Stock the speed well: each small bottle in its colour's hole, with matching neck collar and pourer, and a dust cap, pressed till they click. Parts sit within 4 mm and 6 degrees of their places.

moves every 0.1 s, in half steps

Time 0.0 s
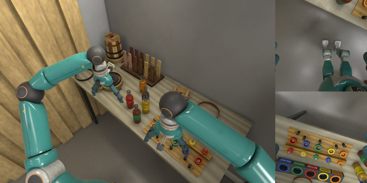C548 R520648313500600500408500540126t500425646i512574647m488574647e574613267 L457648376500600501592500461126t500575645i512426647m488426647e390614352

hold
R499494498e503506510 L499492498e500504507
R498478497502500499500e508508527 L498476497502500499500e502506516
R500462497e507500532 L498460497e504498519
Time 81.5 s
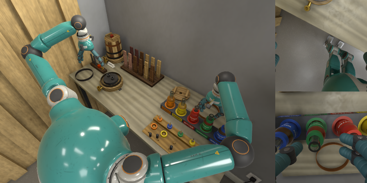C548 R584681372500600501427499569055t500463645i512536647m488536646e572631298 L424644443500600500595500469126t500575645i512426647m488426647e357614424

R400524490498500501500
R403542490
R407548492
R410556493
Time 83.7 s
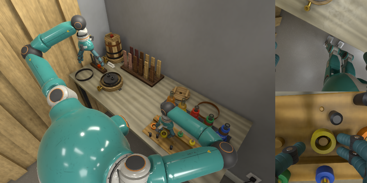C548 R530723366500600500427500569047t500467645i512532647m488532646e571653304 L424644443500600500595500469126t500575645i512426647m488426647e357614424

R500518500i500495500m500495500
R500512503t500505500i500495500m500495500
Rt500505500i500495500m500495500
R500502500i500495500m500495500
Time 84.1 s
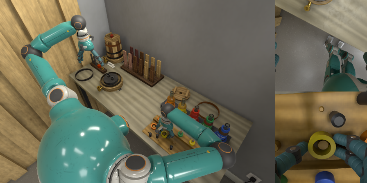C548 R530727366500600500427500569036t500473645i512526647m488526647e571655305 L424644443501600500595500469126t500575645i512426647m488426647e357614424

Rt500501500i500499500m500499500
Rt500507498i500494498m500495498
Rt500514496i500490497m500490497
Rt500518494i500486496m500487496
hold
Rt500517494i500486496m500486496
R500496500
R500480500
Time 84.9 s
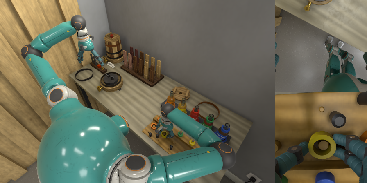C548 R530727366500600500427500569032t500475645i512525646m488524646e571655304 L424644443500600500595500469126t500575645i512426647m488426647e357614424

R500458500
R504432505e506456501
R507412510e504444502
R518400521e501442504
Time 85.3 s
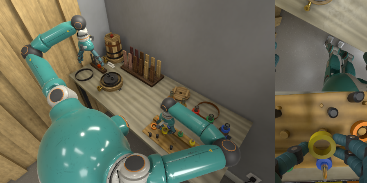C548 R531716367500600500427500569032t500475645i512525646m488524646e571647305 L424644443500600500595500469126t500575645i512426647m488426647e357615424

R530398533e497444510
R539406546
R548414557500500500500
R556428565
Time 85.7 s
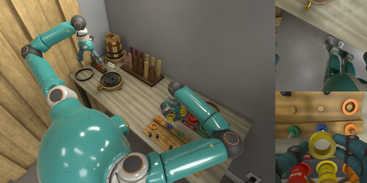C548 R538695375500600500427500569032t500475645i512525646m488524646e570636308 L424644443500600500595500469126t500575645i512426647m488426647e357614424

R564440572
R568454577
R570464580503500500500
R565480574
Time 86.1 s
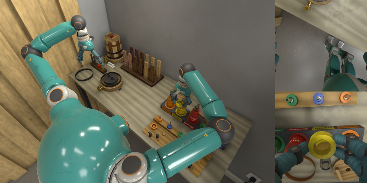C548 R553682393499600500427499569032t500475645i512525646m488524646e566632319 L424644443500600500595500469126t500575645i512426647m488426647e357614424

R557496562
R537512542
R521522522
R509516508
